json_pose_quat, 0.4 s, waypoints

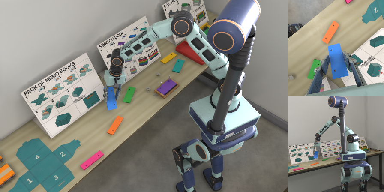R 383 483 132, 3 21 -98, 5 98 21, 53. Base. Camera -588 758 1292, 59 -29 -76, -45 -89 -1
{"arm": {"position": [0.383, 0.483, 0.132], "rotation": [0.013, 0.027, 0.994, 0.105], "gripper": 0.053}, "base": [0.000, 0.000, 0.000]}

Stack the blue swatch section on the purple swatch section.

{"arm": {"position": [0.367, 0.403, 0.135], "rotation": [0.053, -0.240, 0.969, 0.033], "gripper": 0.042}}
